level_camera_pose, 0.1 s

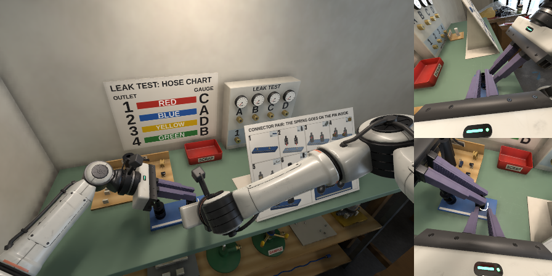R -29 509 368, -23 77 59, 94 0 35, 24. L -51 473 391, 83 51 22, 26 0 -97, 12. Base. Camera 555, 0 56 83, 100 0 0
R493627342477577559594500535024 L487618348583551522526500403012 B500500500

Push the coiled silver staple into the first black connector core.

R493627342477578558593501536018 L487618348583552522526500403008
